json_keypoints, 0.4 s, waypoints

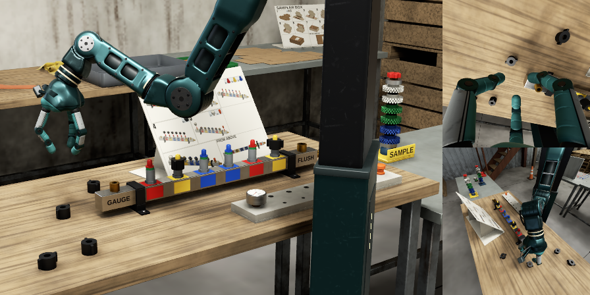R 543 17 177, 1 -1 -100, -78 -63 0, 47, tips 0 -32 152, 28 16 153, -28 16 152. Base. Camera -281 1443 647, 28 -92 -28, -96 -29 0
{"arm": {"points": [542.2, 17.8, 296.6, 569.1, 38.4, 176.6, 516.7, -4.1, 176.5], "thumb": [0.0, -32.0, 152.4], "index": [28.0, 16.1, 152.6], "middle": [-27.6, 15.9, 152.1]}, "base": [0.0, 0.0, 0.000]}

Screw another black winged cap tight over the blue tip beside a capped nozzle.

{"arm": {"points": [536.2, 5.3, 246.6, 560.7, 28.3, 126.4, 512.0, -19.0, 126.7], "thumb": [0.0, -32.2, 152.4], "index": [28.4, 16.1, 152.7], "middle": [-28.0, 15.7, 152.2]}, "base": [-0.1, 0.0, 0.000]}
